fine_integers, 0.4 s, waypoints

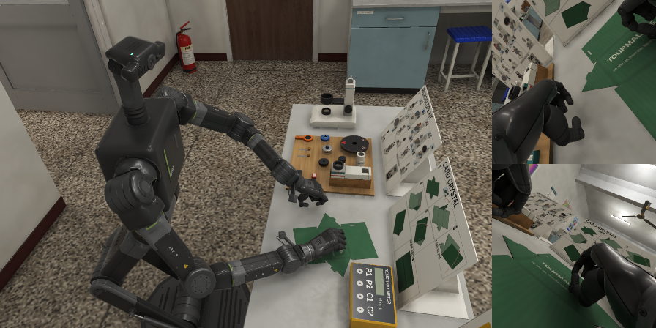R 605 -43 17, 67 33 -67, 60 30 74, 0, tips 16 42 105, 19 52 108, 6 44 68, -10 41 61, -21 40 55. L 518 134 22, -1 14 -99, -99 -11 0, 15, tips 17 -26 106, 17 -68 108, 6 -44 74, -10 -40 66, -21 -39 60. Base. Camera 430 -951 1119, -10 77 -63, 99 6 -9
60469,-4287,1727,13337,21500,9582,0,1612,4203,10509,1917,5242,10803,611,4361,6826,-959,4083,6073,-2143,4022,5519,51781,13381,2247,-22671,20269,1570,1469,1701,-2594,10624,1718,-6768,10772,623,-4358,7415,-979,-4041,6624,-2125,-3912,5962,0,0,0

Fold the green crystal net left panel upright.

57806,-2957,1120,13373,21509,9568,15,1737,4063,10554,1998,4992,10693,602,4354,6888,-964,4093,6045,-2091,3989,5568,51625,13367,1388,-22670,20267,1575,1443,1699,-2576,10631,1686,-6760,10720,617,-4394,7412,-983,-4052,6630,-2064,-3868,5969,7,-8,2
